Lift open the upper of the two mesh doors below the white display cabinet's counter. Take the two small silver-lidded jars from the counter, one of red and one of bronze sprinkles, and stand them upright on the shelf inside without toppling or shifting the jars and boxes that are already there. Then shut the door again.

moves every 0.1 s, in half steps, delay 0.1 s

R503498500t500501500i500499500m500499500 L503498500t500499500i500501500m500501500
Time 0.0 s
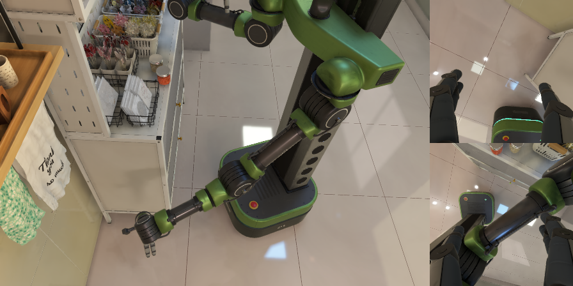C553 R512663546499600500454499589126t500425646i512574647m488574647e477687578 L449819372494600498465500594126t500575645i512426647m488426647e533739395

R503504500496502502500t500509500i500491500m500491500 L505492510500502503500t500491500i500509500m500509500
R503512497489506506500t500512500i500488500m500488500 L508480527500504506500t500488500i500512500m500512500
R500526497479510511500t500511499i500489499m500489499 L516462553499508510500t500489500i500511500m500511500
R496538499471514517500t500510499i500490499m500490499 L529444578499512513500t500489500i500511500m500511500
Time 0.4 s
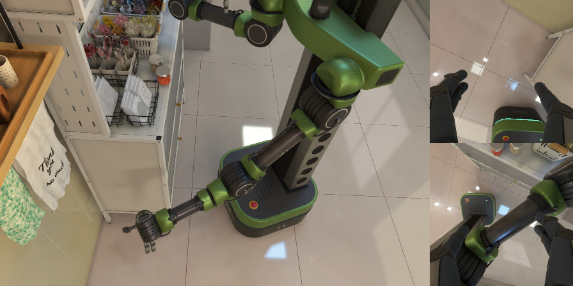C553 R512664545498600497455501589111t500435646i512563647m488563647e478688579 L449818374492600498466500594112t500565646i512436647m488436647e534741396

R487552502465518520500t500511500i500489500m500489500 L541430597498514517500t500489500i500511500m500511500
R478564507460522523500t500512500i500488500m500488500 L550422606498514520500t500489500i500511500m500511500
R465574511459524524500t500512500i500488500m500488500 L556418611497514521500t500489500i500511500m500511500
R454580515460526526500t500512500i500488500m500488500 L560416612497514521500t500497500i500502500m500502500
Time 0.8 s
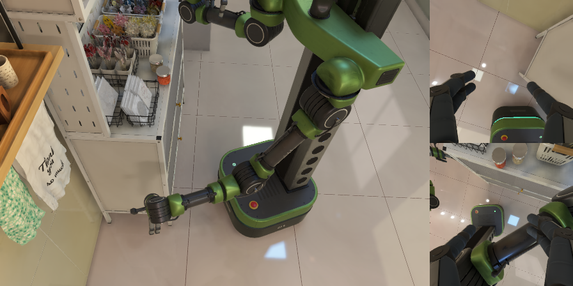C553 R510672545487597480463514592084t500449645i512550647m488550647e488699590 L454808388483599497473498596086t500552646i512449647m488449647e546755405

R447586519460528526500t500512500i500488500m500488500 L561416614497514521500t500485499i500512500m500512500
R441590522463530526500t500512500i500488500m500488500 L563416612497512521500t500500499i500501500m500501500
R439594525461532524500t500512500i500488500m500488500 L563416612497510521500t500486498i500512499m500512499
R437598527463532526500t500504500i500497500m500497500 L561416611495510520500t500502500i500499500m500499500
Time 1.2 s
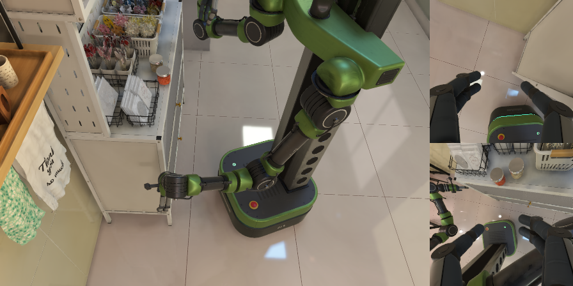C553 R501686548471588463473529592055t500463646i512535647m488535647e504723594 L463795405472596496479498598070t500543645i512457647m488457647e560765415

R437604527463534526500t500515497i500488498m500488498 L558416611497510519500
R437614527466534525500t500503500i500498500m500498500 L554416612497510519500i500496500m500496500
R442624525468536525500t500514497i500489498m500489498 L546416616498508520500
R446634523473536524500t500500501i500500501m500500501 L536416617498508520500
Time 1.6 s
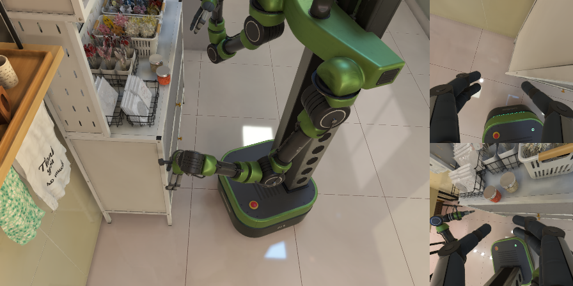C553 R490701552453575454484545588037t500474645i512527646m488527646e521749583 L471782423462592495485499599070t500544645i512457647m488457647e570769422

R454642520477536522500t500497501 L526416619498506520500
R464648518484536520500 L519416621498506520500
R474652517488534519500 L512418623498506520500
R484654515491532516500t500498500i500501500m500501500 L507420626499506518500
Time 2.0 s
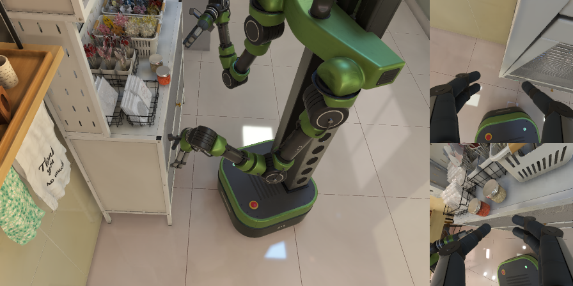C553 R482723555436562455495555584037t500473645i512527647m488527647e541768559 L475769441452588495488499599071t500544645i512456647m488456647e574770427

R492654514495528514500 L502420627498504517500
R498656514496526513500 L502420627498504517500
R502656515498524511500 L500420627498504517500
R508656515498522511500 L500422627499504518500
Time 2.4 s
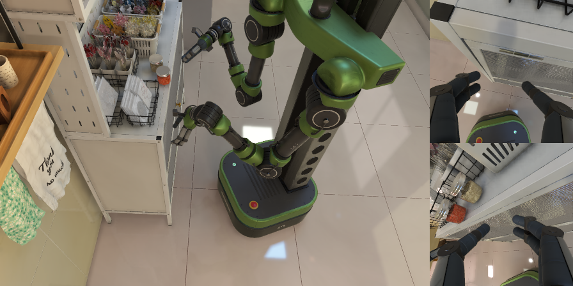C553 R480746558425555463503558582039t500471645i512527647m488527647e557773534 L475757460444583495490500600071t500544645i512456647m488456647e571769432

R512654514498522511500 L500422627499504518500
R515654514500522511500 L500422627499504518500
R517654511500522511500 L502422627499504518500
R520654510499522510500 L502422627501504517500
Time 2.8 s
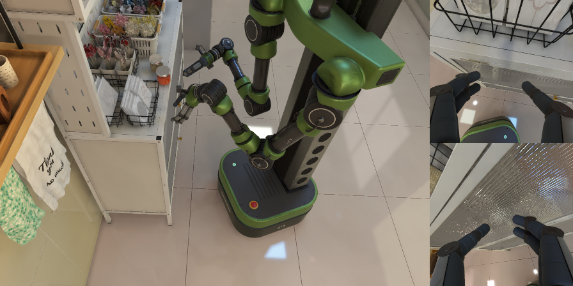C553 R481770561418550472508559580039t500471645i512527647m488527647e566772518 L474745480437577495492500600071t500544645i512456647m488456647e565767441

R522654509498522511500 L502422627499504518500
R521654506496522510500 L502420627499502518500
R521652506496524510500 L504422626499502518500
R521650503498524509500 L502424622498502517500
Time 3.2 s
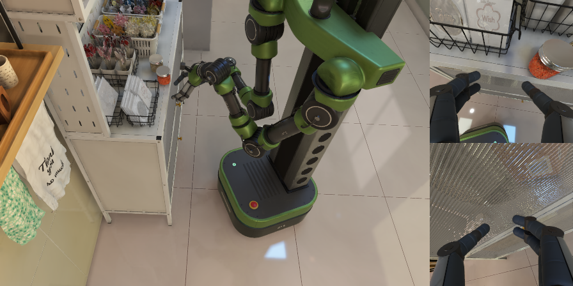C553 R484794563412544480514561578039t500471645i512527647m488527647e569770509 L474734499430571495494500600071t500544645i512456647m488456647e560762452

R521634503498522509500 L503432609499502516500
R518612501499518507500 L504442590499502513500
R514578499499514504500 L504458564
R510544498 L504474537500502506500
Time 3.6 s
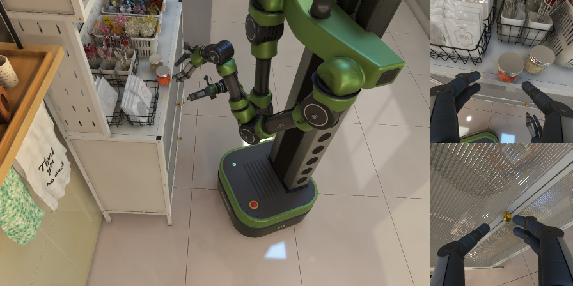C553 R486814563409539490519564575039t500471645i512527647m488527647e568770507 L474724516425566495494500600071t500544645i512456647m488456647e556756464

hold
hold
hold
hold
R500498500
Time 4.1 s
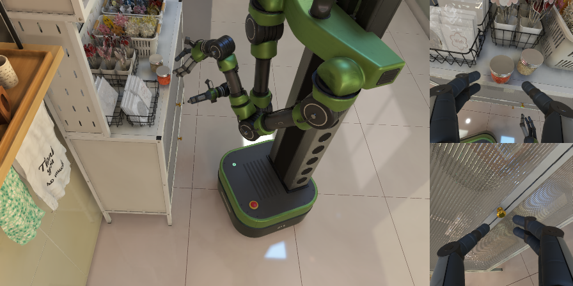C553 R487818563408539492521564574039t500471645i512527647m488527647e567770507 L474721519424564496495500600071t500544645i512456647m488456647e556754468

hold
L503498497
hold
hold
L504498498
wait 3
L487510499
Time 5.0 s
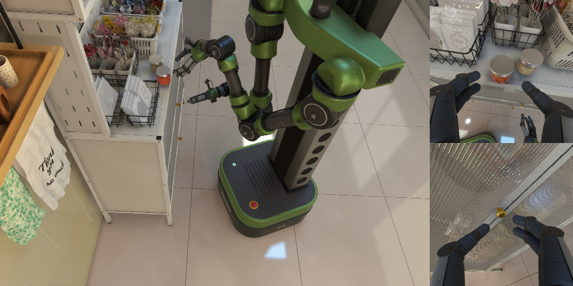C553 R487818563408539492521564574039t500471645i512527647m488527647e567770507 L474721519424564496495500600071t500544645i512456647m488456647e556754467

L472524498
L453540498
L443548497
L443548497
